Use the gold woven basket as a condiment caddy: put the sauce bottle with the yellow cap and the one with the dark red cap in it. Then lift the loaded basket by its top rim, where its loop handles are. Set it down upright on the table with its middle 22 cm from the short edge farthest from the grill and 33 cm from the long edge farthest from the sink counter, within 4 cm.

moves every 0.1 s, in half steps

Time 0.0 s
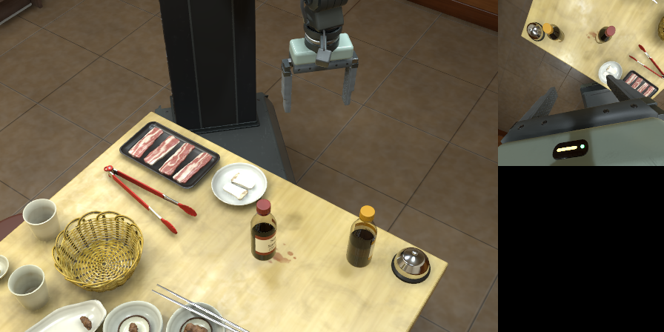C548 R530724490500600500401500483110e522657513

hold
R500504500
R500514500e500516500
R500530500e500530500
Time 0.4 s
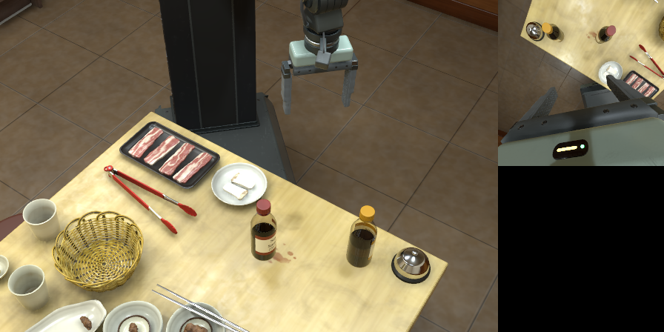C548 R530726490500600500401500483110e522658513

R500544500e500540500
R500556500e500546500
R500558500e500546500
R500556500e500544500
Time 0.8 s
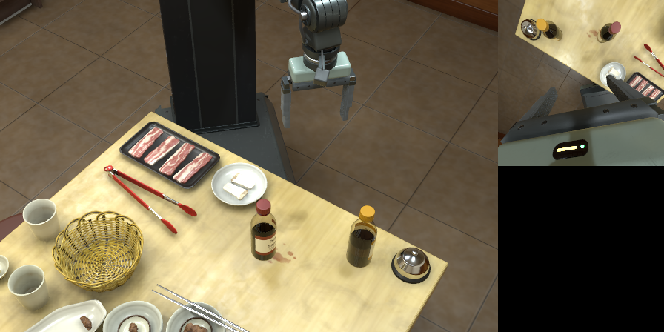C548 R530736490500600500401500483110e522667513

R500556500e500544500
R500556500e500544500
R500558500e500544500
R500558500e500546500
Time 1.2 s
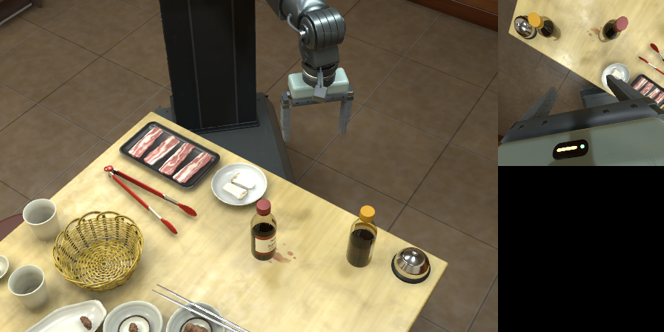C548 R530746490500600500401500483110e522677513

R500556500e500544500
R500548500e500544500
R500536500e500536500
hold
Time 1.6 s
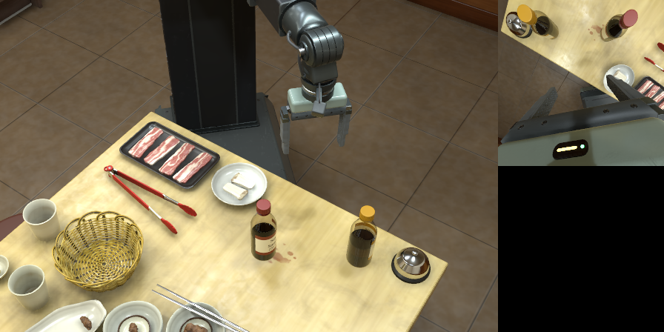C548 R530754490500600500401500483110e522687513

hold
hold
R485500482500500500480
R468500460
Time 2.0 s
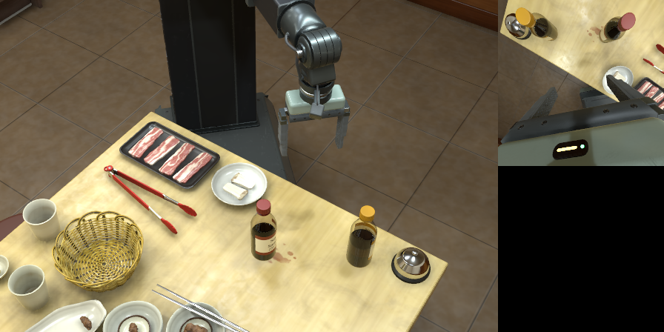C548 R529754489500600500401500483110e521687512

R447500438
R433500421
R428500412
R428500412
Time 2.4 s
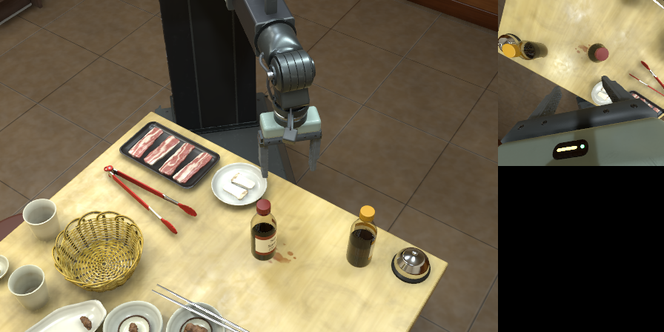C548 R514754471500600501401500483090e510687497

R436500422
R447500436
R461500454
R473500469
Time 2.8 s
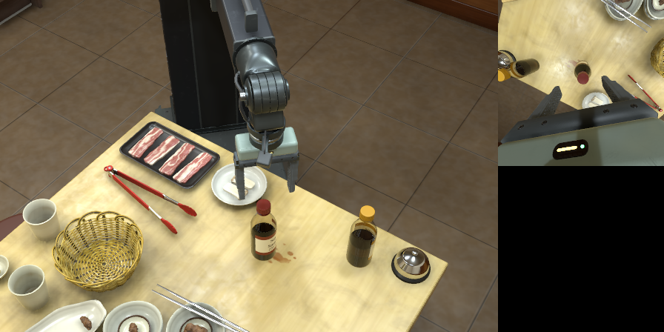C548 R504754459500600501401500483090e500687483

R489500485
R496500495
hold
hold
R500502500
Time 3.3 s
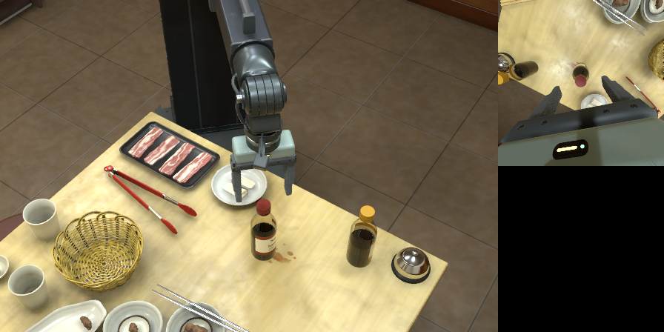C548 R503754457500600500401500483090e499687482

R500512500e500514500
R500528500e500528500
R500542500e500540500
R500552500e500546500
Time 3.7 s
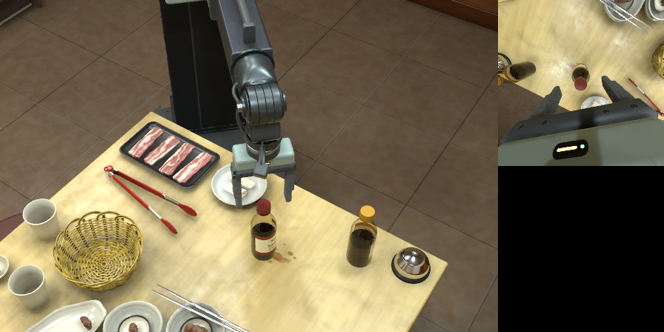C548 R503761457500600500401500483090e499692482

R500556500e500546500
R500556500e500544500
R500558500e500544500
R500558500e500544500
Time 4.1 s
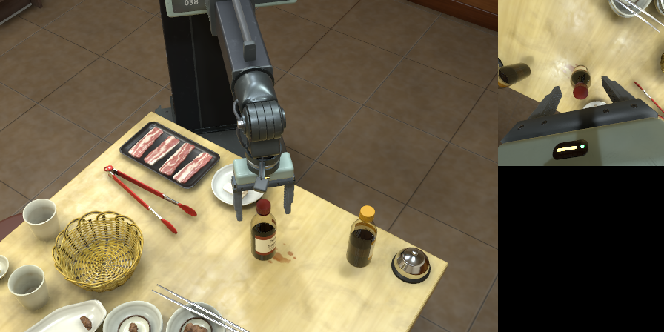C548 R503771457500600500401500483090e499702482

R500558500e500544500
R500558500e500544500
R500556500e500544500
R500554500e500544500
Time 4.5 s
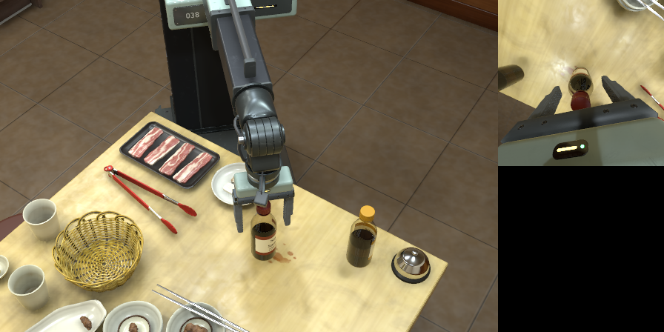C548 R503781457500600500401500483090e499712482

R500550500e500546500
R500536500e500536500
hold
hold
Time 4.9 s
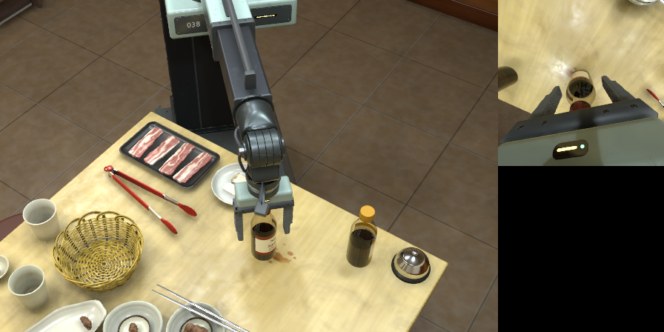C548 R503787457500600500401500483090e499720482

hold
hold
hold
R501500504
R501500508500500500460
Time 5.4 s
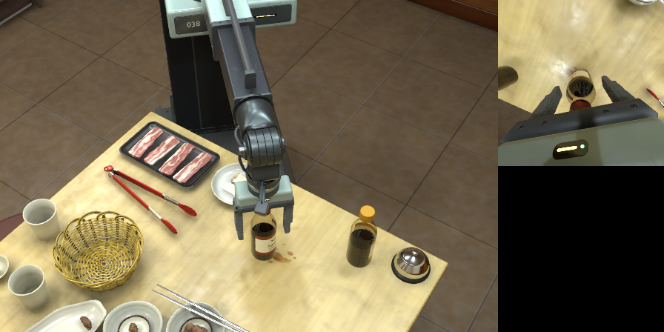C548 R503786458500600500401500483090e499719482

R500500506500500500460
R501500502500500500460
R500500500500500500460
R500500500500500500460
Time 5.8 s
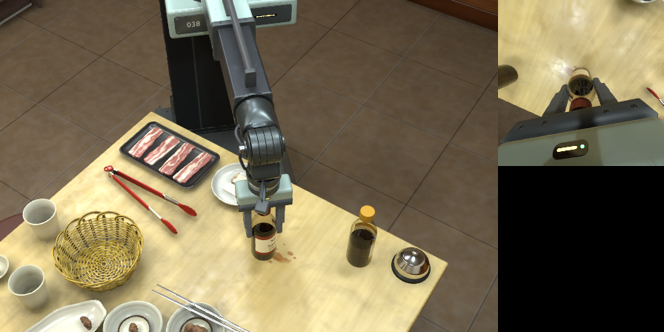C548 R503786458500600500401500483054e499719483

R500500500500500500490
R500500500500500500490
R500500500500500500490
hold
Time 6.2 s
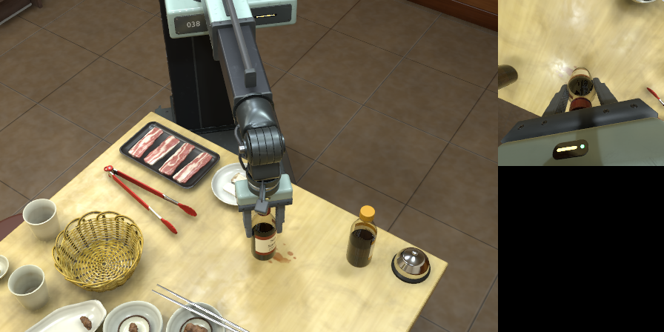C548 R503786458500600500401500483054e499719483

hold
hold
hold
R500496500
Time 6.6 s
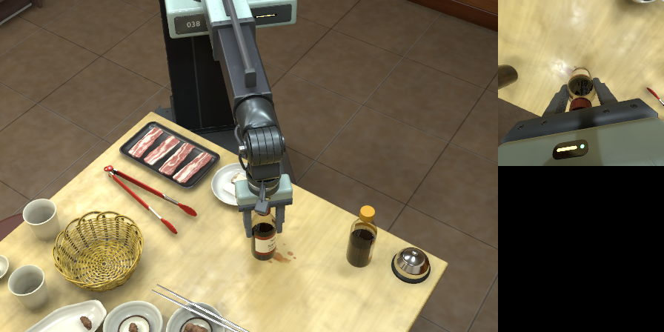C548 R503786458500600500401500483054e499719483

R500486500e500486500
R501470502e500470500
R501454502e501460502
R500440500e500454500
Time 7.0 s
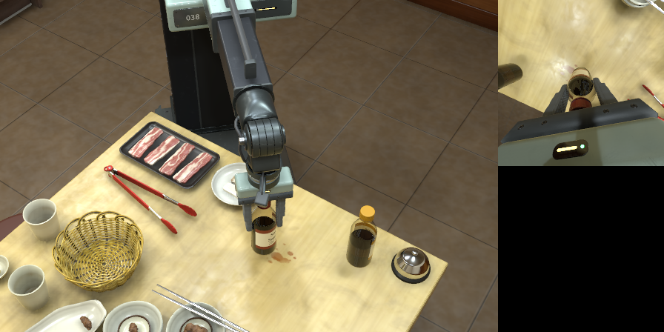C548 R503781458500600500401500483054e499714483

R500438500e500454500
R500440500e500456500
R500440500e500456500
R500440500e500456500
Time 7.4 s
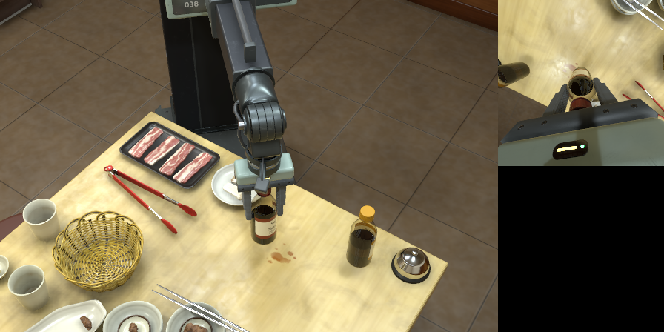C548 R503770458500600500401500483054e499704483

R500442500e500456500
R500448500e500454500
R500462500e500464500
hold
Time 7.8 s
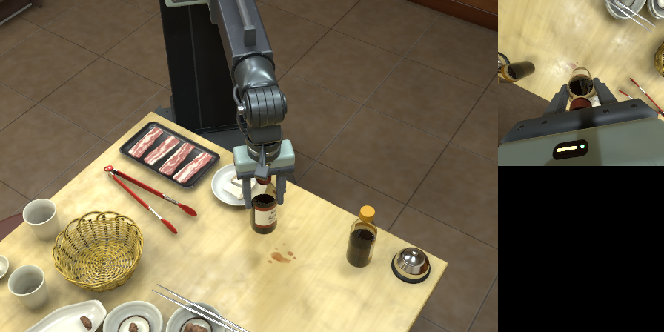C548 R503761458500600500401500483054e499694483

hold
hold
hold
R481498500
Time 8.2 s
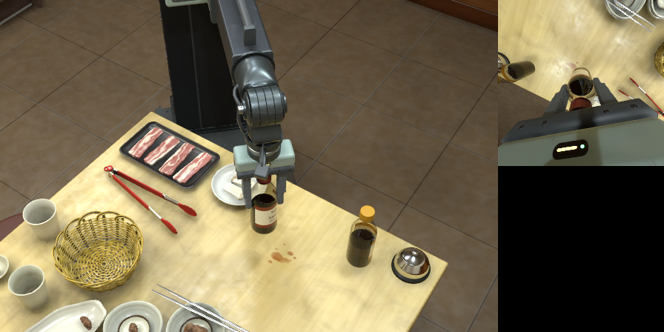C548 R503761458500600500401500483054e499694483

R460498501
R437500500
R422500499
R404500498
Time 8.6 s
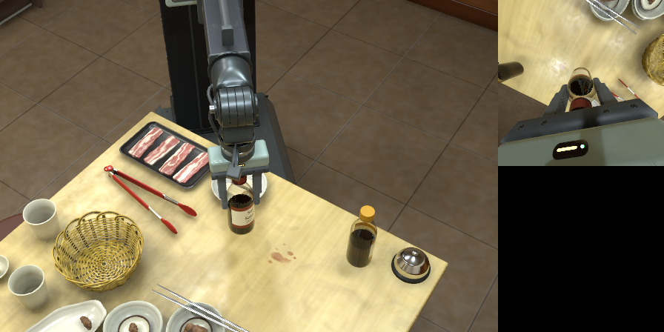C548 R491761458500600500401500483054e489694483

R394498498
R392498498
R390500499
R390500499
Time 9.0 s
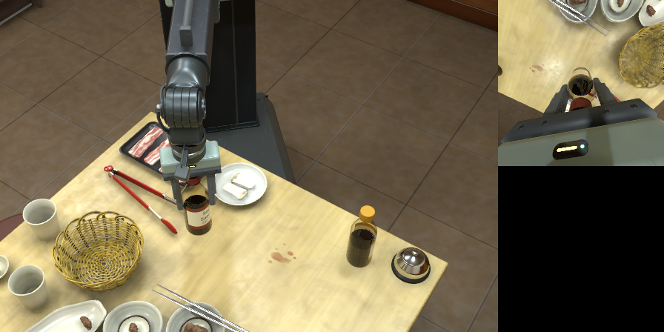C548 R466761458500600500401500483054e469694483

R389500497
R391498497
R392498498
R390498499
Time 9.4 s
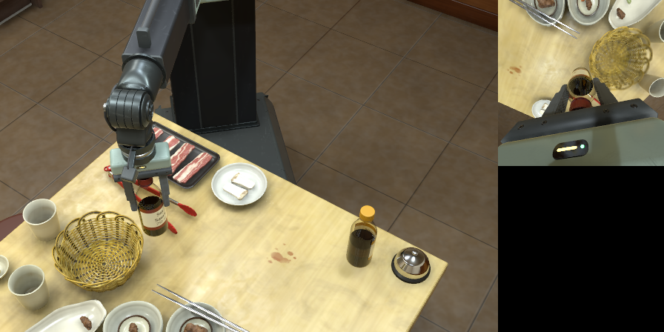C548 R442761458500600500401500483054e449694482

R392500498
R398500498
R404500498
R420500500
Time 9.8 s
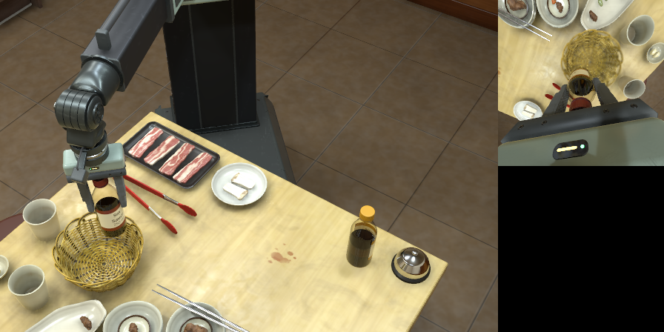C548 R421761458500600500401500483054e430694481

R439500500
R458500500
R472500499
R487500500
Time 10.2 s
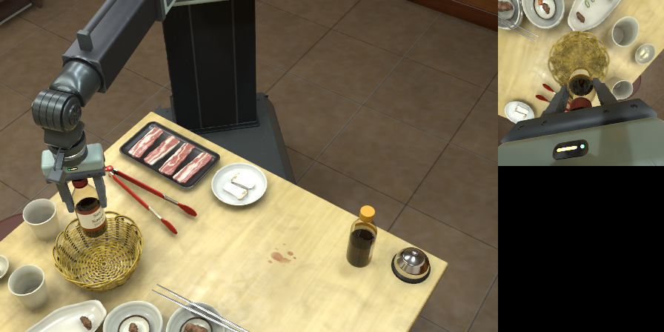C548 R413761458500600500401500483054e421694481

hold
hold
R500500500
hold
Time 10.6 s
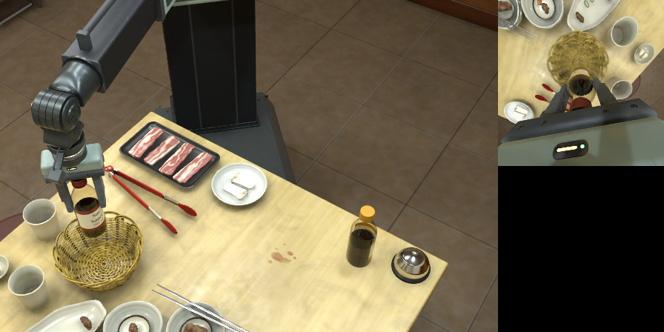C548 R413761458500600500401500483054e421694481

R500508500e500510500
R500524500e500526500
R500540500e500538500
R500552500e500544500
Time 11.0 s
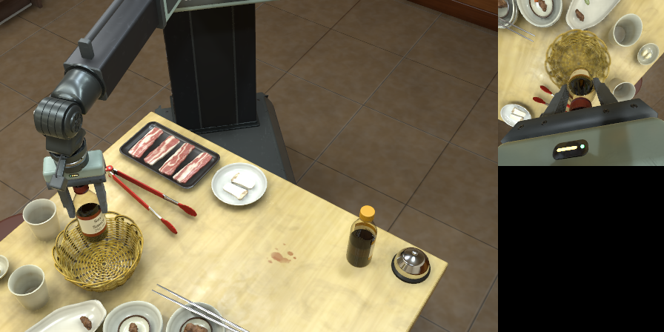C548 R412767458500600500401500483054e421699481

R500558500e500546500
R500558500e500546500
R500556500e501544502
R501556502e501544502
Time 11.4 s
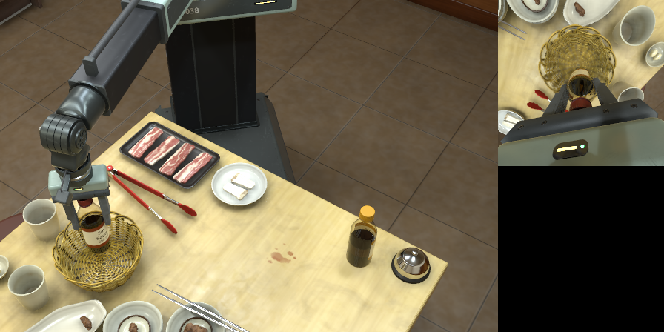C548 R412776458500600500401500483054e421709481

R501552502e501544502
R500542500e500544500
R500524500e500526500
hold
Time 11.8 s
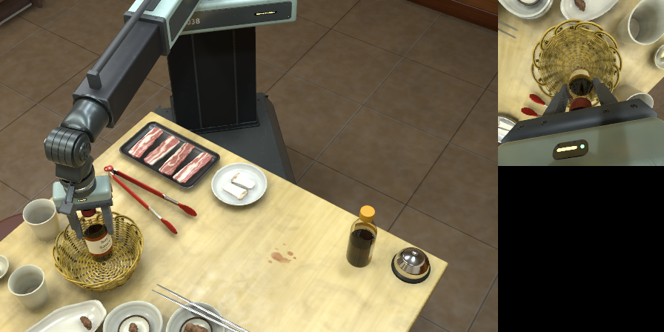C548 R413784458500600500401500483054e421717481

hold
hold
hold
R500500500500500500535
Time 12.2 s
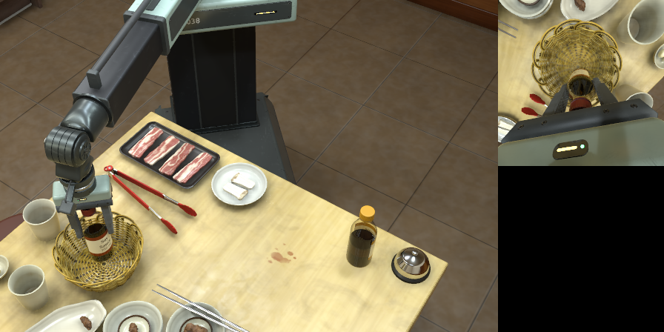C548 R413784458500600500401500483054e421717481

hold
hold
hold
hold
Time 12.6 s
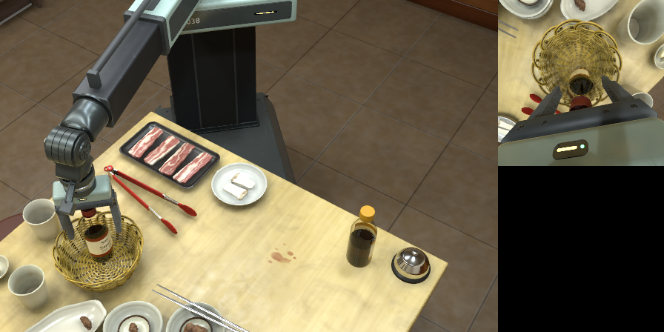C548 R413784458500600500401500483089e421717481

hold
hold
hold
R500498500
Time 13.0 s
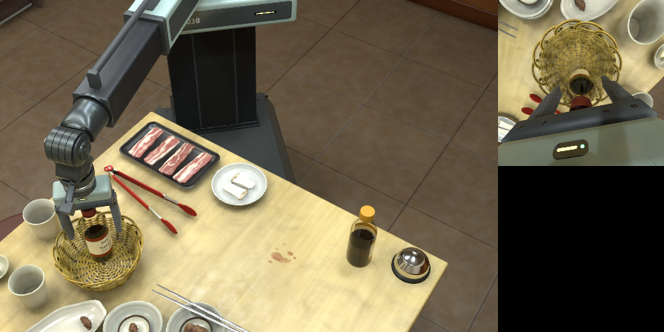C548 R413784458500600500401500483089e421717481

R500488500e500488500
R500472500e500472500
R500456500e500460500
R500446500e500454500
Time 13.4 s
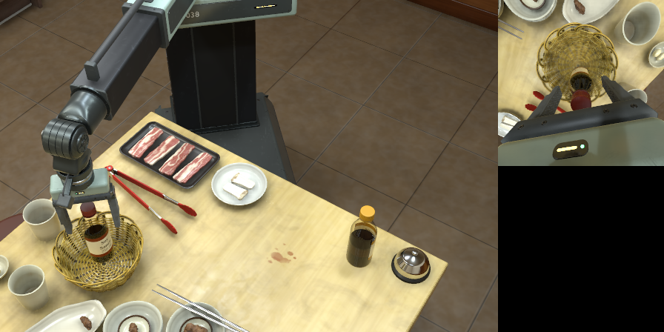C548 R413778458500600500401500483089e421712481

R500440500e500454500
R500442500e500454500
R500440500e500454500
R500440500e500454500
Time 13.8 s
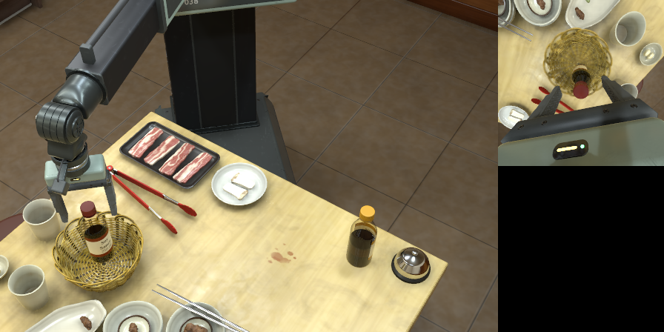C548 R413768458500600500401500483089e421702481

R500444500e500456500
R500452500e500456500
R500468500e500468500
hold
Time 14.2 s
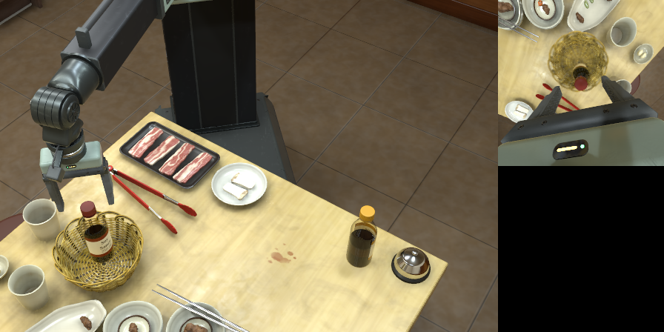C548 R413760458500600500401500483089e421693481

hold
hold
hold
R523500499
R548500499
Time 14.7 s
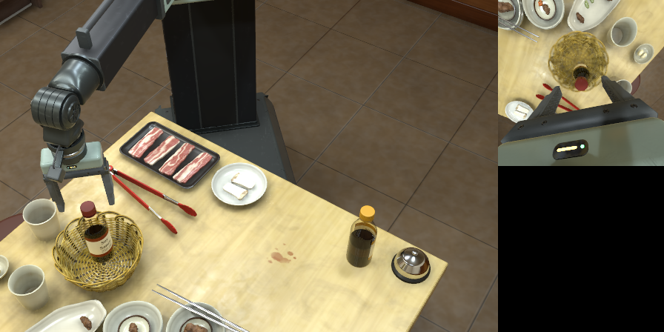C548 R414760458500600500401500483089e422693481

R578500499
R597500499
R607500498
R607500498
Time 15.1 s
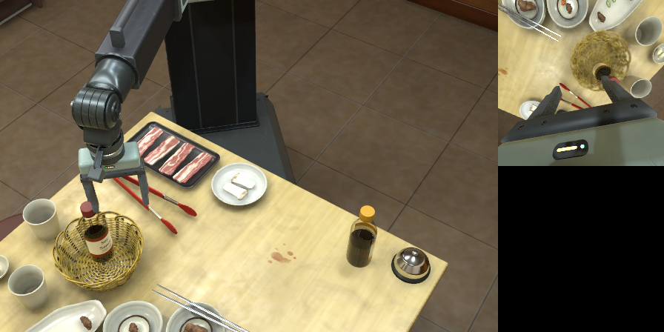C548 R430760457499600500401499483089e439693481

R607500498
R609500499
R609500497
R607500498
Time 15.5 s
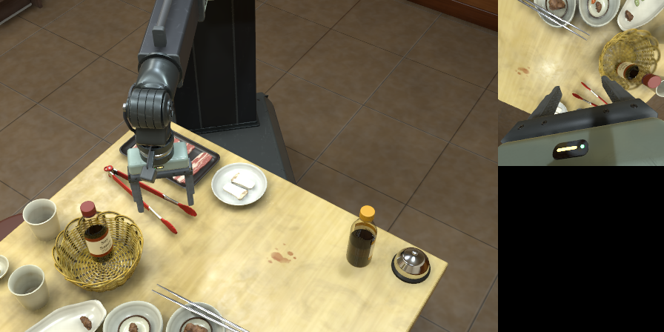C548 R456760456499600500401499483089e459693481

R607500498
R609500497
R609500497
R609500497
